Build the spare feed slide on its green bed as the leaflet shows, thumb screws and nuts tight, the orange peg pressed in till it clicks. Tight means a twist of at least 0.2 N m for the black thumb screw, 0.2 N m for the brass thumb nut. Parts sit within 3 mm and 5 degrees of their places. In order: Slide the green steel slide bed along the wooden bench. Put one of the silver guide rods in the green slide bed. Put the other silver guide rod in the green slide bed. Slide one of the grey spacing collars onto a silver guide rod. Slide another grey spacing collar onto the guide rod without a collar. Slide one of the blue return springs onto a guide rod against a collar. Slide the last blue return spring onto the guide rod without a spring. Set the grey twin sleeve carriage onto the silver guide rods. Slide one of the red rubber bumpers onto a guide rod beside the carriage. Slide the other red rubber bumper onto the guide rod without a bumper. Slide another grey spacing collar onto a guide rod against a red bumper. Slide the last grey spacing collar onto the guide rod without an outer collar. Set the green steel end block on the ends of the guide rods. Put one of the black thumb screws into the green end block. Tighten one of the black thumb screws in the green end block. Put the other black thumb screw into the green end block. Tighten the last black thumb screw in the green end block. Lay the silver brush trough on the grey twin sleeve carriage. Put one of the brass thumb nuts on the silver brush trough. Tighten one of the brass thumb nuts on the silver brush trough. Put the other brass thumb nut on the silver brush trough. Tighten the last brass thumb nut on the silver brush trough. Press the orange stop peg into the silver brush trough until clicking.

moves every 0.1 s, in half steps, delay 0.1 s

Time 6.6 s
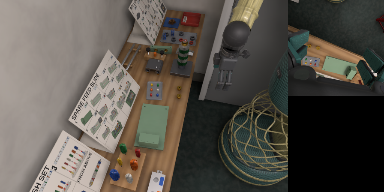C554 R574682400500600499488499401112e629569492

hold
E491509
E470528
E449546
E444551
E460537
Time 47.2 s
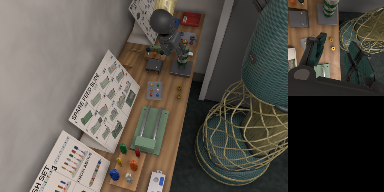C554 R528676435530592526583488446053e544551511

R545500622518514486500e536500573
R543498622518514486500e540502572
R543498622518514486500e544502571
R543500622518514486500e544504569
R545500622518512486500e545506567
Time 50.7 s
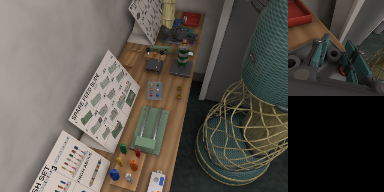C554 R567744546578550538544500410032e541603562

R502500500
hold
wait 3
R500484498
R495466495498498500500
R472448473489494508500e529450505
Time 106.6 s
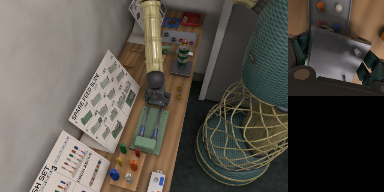C554 R506744416504598517597500475098e508607496

R500492490
R498490490
R499490494
hold
hold
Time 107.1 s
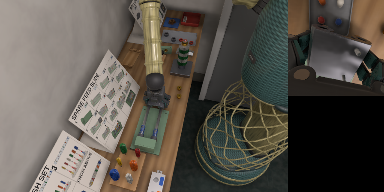C554 R506745414504598517597500475098e507608494

R502490500498500500500
R502490498496500501500
R504490497494500501500
R504490497492500501500
R504490497491500504500
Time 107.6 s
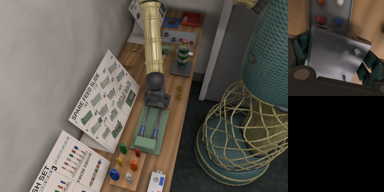C554 R506745414504599514597500475098e508608496

R501492496489500504500
R501492496488500502500e503510528
R501492496488500502500e504512530
R501492494488500502500e504506524
R500490490490500502500e504502511
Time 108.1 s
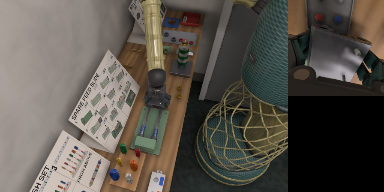C554 R506746413501600505597500475098e508610502

R498490488494498501500
R498490488496498501500
R500490490498500500500
R500490490
R500488490
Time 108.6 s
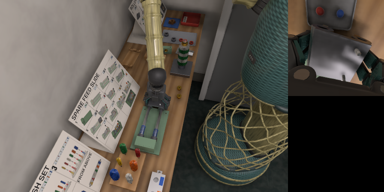C554 R506746411500600500597500476098e508610503

hold
R500490498
hold
hold
R497488484
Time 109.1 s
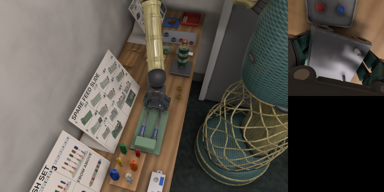C554 R505746410500600500597500476098e508611502

R494488469
R491490453e492512467
R490490447e492512459
R488488447
R488488447
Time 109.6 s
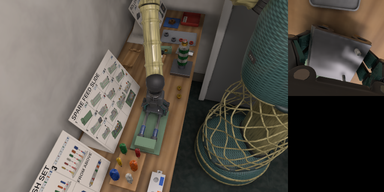C554 R503746401500600500597500475098e506613494

R488488449
R491488453e495512464
R492488459e496512470
R493488465
R495488472
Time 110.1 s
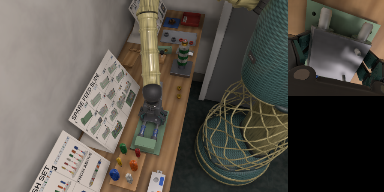C554 R500746388500600500597500476098e505615484

R496488478
R497488486
R499488492
hold
hold
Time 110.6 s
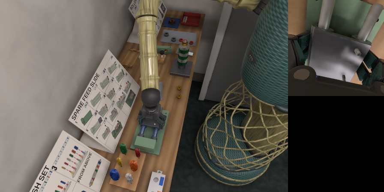C554 R499746383500600500597500476098e504616479

hold
R502500500500500500514
hold
hold
hold
hold
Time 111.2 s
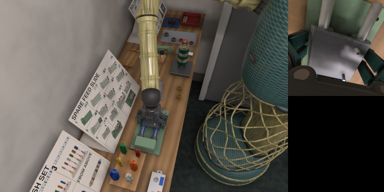C554 R499746382500600499597500476112e504616479

hold
hold
R500484500
R500466500e504480509
R500444500e507470515
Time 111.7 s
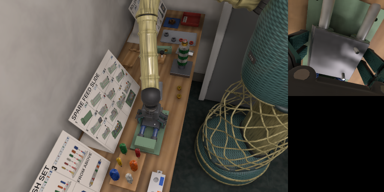C554 R498743383500600499597500476112e505615479

R499428504502502500460e510460520
R488408510506502497460e515446524
R483394517507504495460e518442529
R481386526511506494460e521440535
R481390540513508491478e521446537
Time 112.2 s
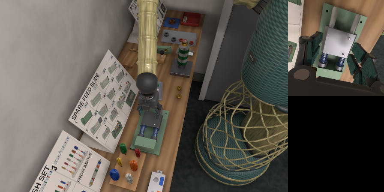C554 R496723385501600502596499474069e508602486

R498426574516510489500e522456551
R517466609518510488500e521470567
R528490625518510488500e520480574
R530498627520510488500e520484574
R532502626520510488500e522490571
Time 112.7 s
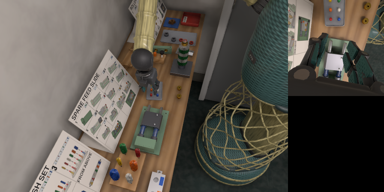C554 R498706408511598515594495465047e514591502

R532500626520512488500e526490572
R532500626520512488500e528492572
R532500626520510488500e529494570
R532500626520510488500e531494569
R532500626520512486500e533496569
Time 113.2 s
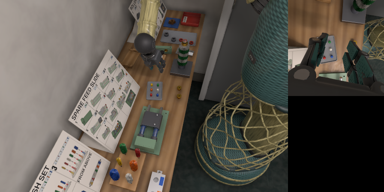C554 R508706446524592531588492454047e522589523

R530500627520512486500e535498567
R532502626520510488500e537500566
R532500626520510488500e539502566
R532500624522510488500e538504562
R532500624522510488500e543502563
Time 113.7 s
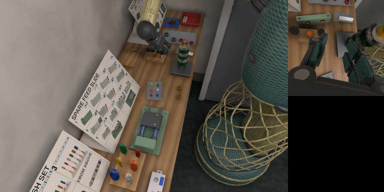C554 R516706481538582542582491443047e533588543

R537504621520510488500e542506559
R553520610520510488500e534514553
R571538594520510488500e524522542
R582550580520510488500e517526535
R591556570520510490500e510534529
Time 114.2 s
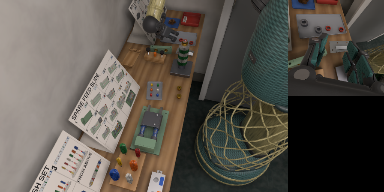C554 R529710508550570550576493435047e544592560

R594558566519510490500e507538525
R594558566516508489500e507540527
R594558566516508489500e504542524
R589556562517510491500e504544522
R572546549515508493500e503538518
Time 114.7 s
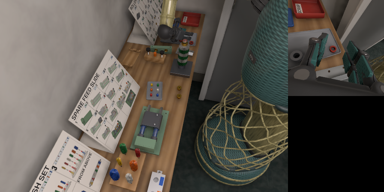C554 R556728529562555556568497427047e547602568

R551530533509504494500e502526512
R526514518506502497500
hold
R502500498500500500500
hold
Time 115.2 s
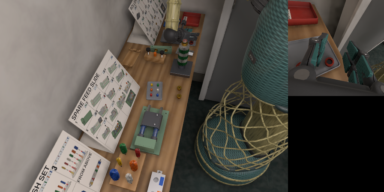C554 R565734535566549557565500424047e547608570

hold
hold
R498524502500500500485
R496548503e475532488
R496548501500500502500e477538488
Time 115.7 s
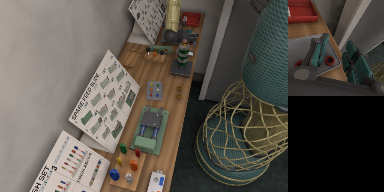C554 R565738535566549557565500424034e546610570

R498536500500500502500
R500520500
R500508498
hold
hold
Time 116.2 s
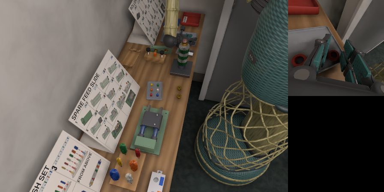C554 R565745536566549557565500424032e541616567

R502498500500500500493
R502498500
hold
hold
hold
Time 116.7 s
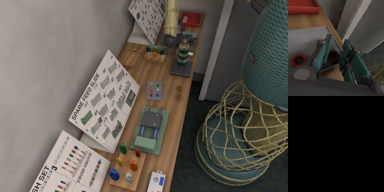C554 R565745536566549557565500424026e542616567

hold
R498480498
R493460493496498503500e523470514
R466444470487496509500e532456516
R439438446478492514500e533450514
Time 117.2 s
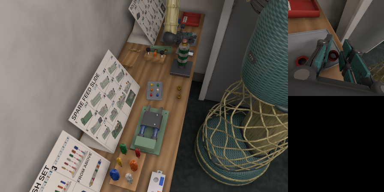C554 R563739534564552556566499425025e544612569

R420436434471490518500e535450514
R413438427467488518500e533456512
R411440425467488518500e526466507
R412444423467488520500e522474506
R418460410465488521500e508482500
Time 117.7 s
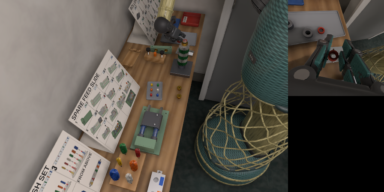C554 R540721516548576544575491434025e553600572

R425480394463488521500e490494490
R430492387464488523500e481502485
R433498384462488524500e476506480
R435502382462486524500e474508482
R435502382462486524500e472516481
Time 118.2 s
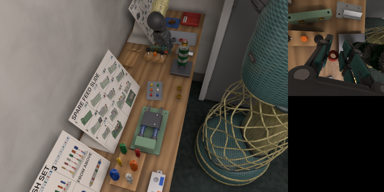C554 R520717486525595519584488447025e549598568

R435502380460488524500e472522481
R436504380460488524500e472520483
R443512381460488524500e467528478
R455524378460488524500e463538475
R473542379461488522500e458546469
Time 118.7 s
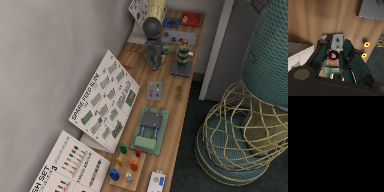C554 R503718454504599487592491462025e540602560

R488558382463488521500e453554464
R493564387463488521500e452562460
R496562395467488520500e457568465
R499556419476492515500
R498548445483496509500
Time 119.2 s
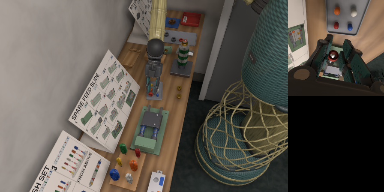C554 R499734424490590458597499475025e526616549

R498538468
R499532484
R499518492
R502506498
hold
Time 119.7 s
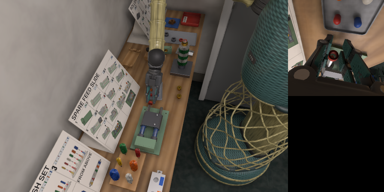C554 R498742417488587453597501476025e521625544

hold
R500500498
R499502496500498500500
R499502492
R498500490498498500500
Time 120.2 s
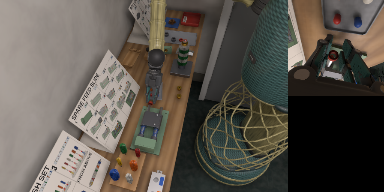C554 R498742417488587453597501476025e521625543

R496500491
R497500493
R499500492
hold
hold
